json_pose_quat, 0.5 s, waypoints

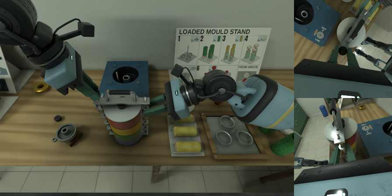R 433 -2 972, 0 86 -50, 100 0 1, 21. L 433 146 1051, 12 -31 -94, -94 -35 -1, 27. Base. Head 0 50. Camera 185 0 1320, 64 0 -77, 0 -100 0
{"right": {"position": [0.433, -0.002, 0.972], "rotation": [0.350, -0.611, -0.615, -0.354], "gripper": 0.021}, "left": {"position": [0.433, 0.146, 1.051], "rotation": [0.093, 0.810, -0.563, 0.140], "gripper": 0.027}, "base": [0.000, 0.000, 0.000], "head": [0.001, 0.874]}

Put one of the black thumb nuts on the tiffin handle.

{"right": {"rotation": [0.351, -0.610, -0.616, -0.353], "gripper": 0.000}, "left": {"position": [0.434, 0.145, 1.038], "rotation": [0.093, 0.809, -0.563, 0.141], "gripper": 0.000}, "head": [0.002, 0.874]}
